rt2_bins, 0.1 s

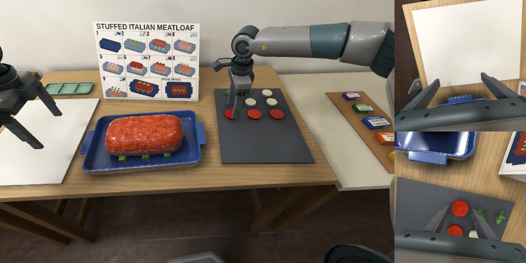R 646 -231 46, 0 0 -100, 100 -8 0, 69. L 595 402 98, 0 0 -100, 100 -8 0, 128. Base. Head -9 49. Camera 132 -11 546, 64 -10 -76, -15 -99 0

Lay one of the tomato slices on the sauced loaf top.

0 128 128 124 128 128 128 121 128 128 128 128 128 128 1 128 128 128 128 128
